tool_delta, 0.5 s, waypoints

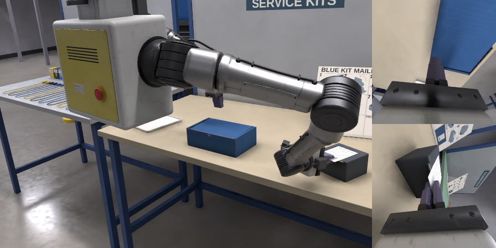R 423 539 1105, 85 21 49, 18 -98 10, 4. L 108 459 1524, 9 99 10, -64 14 -76, 0. Base. Camera 1416, -2 33 94, 100 7 0

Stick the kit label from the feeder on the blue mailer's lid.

R500502499500500500496 L500500500
